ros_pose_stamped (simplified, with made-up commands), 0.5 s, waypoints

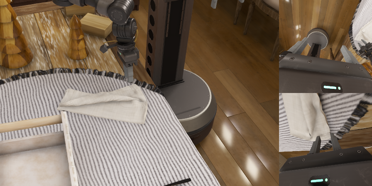R 399 -455 67, 20 2 -98, -98 7 -19, 33. L 448 -89 352, 0 0 -100, 0 -100 0, 110. Camera 1446 -900 1037, -66 31 -68, 40 92 3
right_pose: {position: {x: 0.3991, y: -0.4549, z: 0.0669}, orientation: {x: -0.680, y: 0.726, z: -0.061, w: 0.077}}
right_gripper: {position: 0.0329}
left_pose: {position: {x: 0.4485, y: -0.0890, z: 0.3518}, orientation: {x: -1.000, y: -0.001, z: 0.001, w: 0.000}}
left_gripper: {position: 0.1100}

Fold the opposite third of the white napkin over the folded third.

right_pose: {position: {x: 0.3978, y: -0.4455, z: 0.0660}, orientation: {x: -0.686, y: 0.722, z: -0.056, w: 0.077}}
left_pose: {position: {x: 0.4482, y: -0.0895, z: 0.3517}, orientation: {x: -1.000, y: -0.001, z: 0.001, w: 0.000}}
